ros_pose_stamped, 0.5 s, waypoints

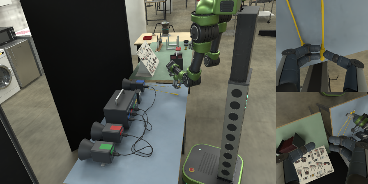R 363 -470 289, 24 26 -93, -9 96 25, 32, tips 0 -25 129, 12 24 130, -12 24 130. L 376 -165 37, -8 8 -99, -29 -96 -6, 4, tips 0 11 125, 12 -11 129, -12 -10 129. Base. Camera -215 1438 983, 47 -74 -49, -87 -49 -10
right_pose: {position: {x: 0.3628, y: -0.4697, z: 0.2889}, orientation: {x: -0.029, y: 0.983, z: 0.130, w: 0.127}}
right_gripper: {position: 0.0317}
right_thumb: {thumb_x: 0.0000, thumb_y: -0.0249, thumb_z: 0.1292}
right_index: {index_x: 0.0115, index_y: 0.0240, index_z: 0.1304}
right_middle: {middle_x: -0.0115, middle_y: 0.0238, middle_z: 0.1303}
left_pose: {position: {x: 0.3757, y: -0.1645, z: 0.0371}, orientation: {x: -0.988, y: 0.146, z: 0.048, w: 0.036}}
left_gripper: {position: 0.0044}
left_thumb: {thumb_x: 0.0000, thumb_y: 0.0112, thumb_z: 0.1248}
left_index: {index_x: 0.0115, index_y: -0.0111, index_z: 0.1295}
left_middle: {middle_x: -0.0115, middle_y: -0.0096, middle_z: 0.1295}
base: {forward: 0.0000, left: 0.0000, turn_left: 0.000}

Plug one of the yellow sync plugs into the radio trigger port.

right_pose: {position: {x: 0.3627, y: -0.4697, z: 0.2887}, orientation: {x: -0.029, y: 0.983, z: 0.130, w: 0.126}}
right_gripper: {position: 0.0320}
right_thumb: {thumb_x: 0.0000, thumb_y: -0.0248, thumb_z: 0.1291}
right_index: {index_x: 0.0115, index_y: 0.0239, index_z: 0.1301}
right_middle: {middle_x: -0.0115, middle_y: 0.0238, middle_z: 0.1296}
left_pose: {position: {x: 0.4162, y: -0.0906, z: 0.0934}, orientation: {x: -0.871, y: 0.486, z: -0.025, w: 0.058}}
left_gripper: {position: 0.0000}
left_thumb: {thumb_x: 0.0000, thumb_y: -0.0028, thumb_z: 0.1174}
left_index: {index_x: 0.0115, index_y: 0.0039, index_z: 0.1215}
left_middle: {middle_x: -0.0115, middle_y: 0.0034, middle_z: 0.1225}
